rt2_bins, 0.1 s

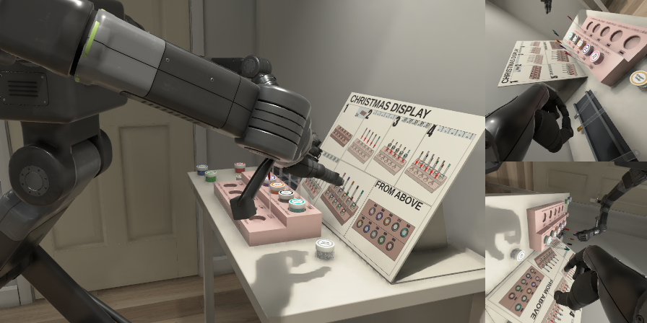R 533 -216 177, 71 50 -50, -58 81 0, 25, tips 15 19 125, 15 75 126, 6 43 74, -10 40 66, -21 39 59. L 460 313 130, 32 11 -94, -41 91 -3, 0, tips 18 -39 106, 19 -52 108, 6 -43 74, -10 -40 66, -22 -39 60. Base. Camera 488 -840 367, -13 96 -26, 99 13 0

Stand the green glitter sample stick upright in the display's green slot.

0 128 128 128 128 128 128 187 128 128 128 128 128 128 128 128 128 128 128 128 128 128 128 126 144 120 123 139 127 255 128 127 127 128 128 128 128 128 128 128 128 128 128 128 128 128 128 128
